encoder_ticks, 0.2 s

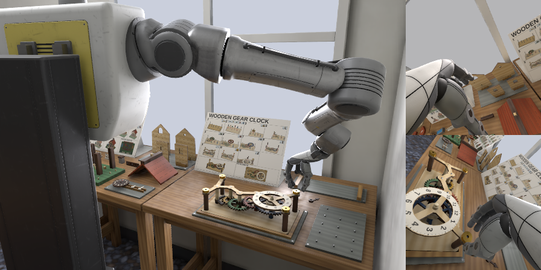R joints 15 78 -43 95 112 -39 -61, 488 -497 112, -1 1 -100, 56 83 0, 31, tips 15 27 134, 26 74 135, 7 75 135, -11 43 71. L joints 80 66 -89 123 47 -65 88, 649 201 370, 0 0 -100, -100 0 0, 104, tips 9 10 133, 25 -112 135, 6 -113 135, -11 -113 131. Torso joints 911. Base. Camera -565 -525 607, 90 32 -29, 33 -94 -2
2224,2940,1558,3130,3322,1608,1354,31,15,27,134,26,74,135,7,75,135,-11,43,71,2954,2802,1041,3444,2578,1305,3046,104,9,10,133,25,-112,135,6,-113,135,-11,-113,131,911,0,0,2048

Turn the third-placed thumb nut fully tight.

2224,2938,1556,3129,3316,1610,1354,31,15,27,134,25,75,136,7,75,135,-11,43,71,2954,2803,1041,3444,2578,1305,3046,104,9,10,133,25,-112,135,6,-113,135,-11,-113,131,911,0,0,2048
